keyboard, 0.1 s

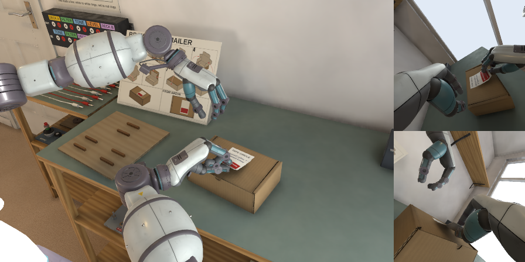R 40 604 665, 77 58 25, 53 -81 25, 0, tips 20 49 153, 25 65 154, 9 55 83. L 0 543 827, 17 98 -7, -90 18 40, 20, tips 22 -37 153, 30 -78 155, 6 -78 155. Base. Camera 710, -4 59 81, 100 6 0

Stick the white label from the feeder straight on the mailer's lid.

L> d11 f7 s14 i1 e1 j1 x1
